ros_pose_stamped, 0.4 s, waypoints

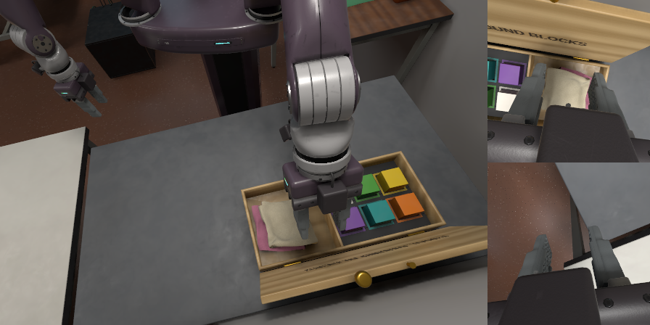R 312 -308 952, 0 0 -100, 100 6 0, 44. L 628 322 1069, 40 15 -90, 34 -94 0, 50. Base. Camera 732 252 1475, -45 -15 -88, -13 99 -10
right_pose: {position: {x: 0.3117, y: -0.3077, z: 0.9516}, orientation: {x: -0.687, y: -0.727, z: 0.000, w: 0.001}}
right_gripper: {position: 0.0444}
left_pose: {position: {x: 0.6282, y: 0.3215, z: 1.0695}, orientation: {x: -0.961, y: -0.165, z: -0.217, w: 0.040}}
left_gripper: {position: 0.0501}
base: {forward: 0.0000, left: 0.0000, turn_left: 0.000}

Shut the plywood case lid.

right_pose: {position: {x: 0.3119, y: -0.3075, z: 0.9517}, orientation: {x: -0.687, y: -0.727, z: 0.000, w: 0.001}}
left_pose: {position: {x: 0.6748, y: 0.3669, z: 1.1154}, orientation: {x: -0.940, y: -0.161, z: -0.295, w: 0.053}}
left_gripper: {position: 0.0500}
base: {forward: 0.0000, left: 0.0001, turn_left: 0.000}
